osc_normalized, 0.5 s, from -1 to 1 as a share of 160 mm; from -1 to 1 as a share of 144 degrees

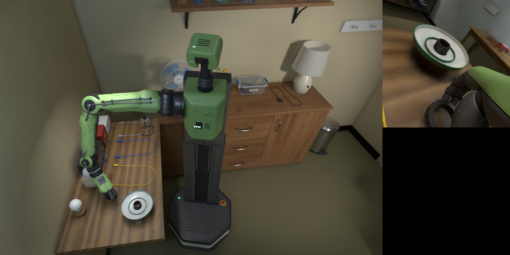R 303 -462 38, 0 0 -100, 68 73 0, 51, tips 15 15 124, 24 81 125, 6 81 125, -10 43 56. Base. Camera 886 45 1120, -72 -9 -68, -13 99 0

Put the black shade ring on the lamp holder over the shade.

[0.345, 0.385, 0.333, 0.033, -0.002, 0.061, 0.24, 0.000, 0.000, 0.000, 0.000, 0.000, 0.000, 0.000, 0.000, 0.000, 0.000, 0.000, 0.000, 0.000, 0.000, 0.000]
